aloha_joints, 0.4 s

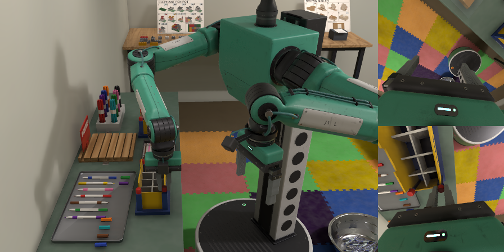R joints 84 -7 -102 75 -93 78 16, 532 178 110, 0 0 -100, -92 40 0, 17. L joints 131 89 -117 113 96 -102 25, 436 516 320, 0 0 -100, 0 -100 0, 110. Torso joints 655. Base. Camera 880 1067 850, -39 -79 -48, -90 44 0
[2.281, 1.547, -2.049, 1.980, 1.678, -1.776, 0.439, 1.00, 1.473, -0.125, -1.778, 1.304, -1.617, 1.355, 0.283, 0.15, 0.655, 0.000, 0.000, 0.000]

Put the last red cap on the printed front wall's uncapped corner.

[2.280, 1.545, -2.050, 1.978, 1.678, -1.775, 0.438, 1.00, 1.461, -0.127, -1.787, 1.293, -1.623, 1.346, 0.278, 0.00, 0.655, 0.000, 0.000, 0.000]
